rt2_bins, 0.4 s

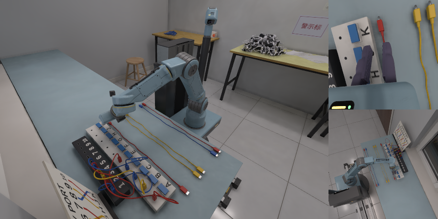R -89 -544 76, -66 0 -76, 4 100 -3, 19. Base. Camera 478 -782 555, -55 58 -60, 72 70 2

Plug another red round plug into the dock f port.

0 118 129 102 135 134 135 188 128 128 128
